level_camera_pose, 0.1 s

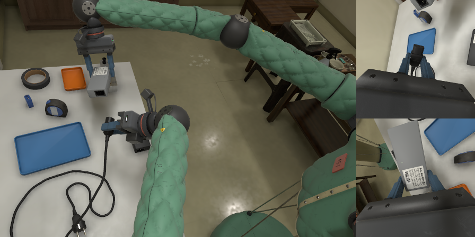R -127 669 672, 25 88 -41, -97 25 -5, 58. L -68 664 449, -77 60 21, 64 74 22, 26. Camera 872, 15 78 61, 98 -19 0
R468667418525588459403525495058 L483666362423560521564574522026

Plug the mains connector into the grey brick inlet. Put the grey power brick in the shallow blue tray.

R470663417526586455404529500048 L481661363416547527553582521000
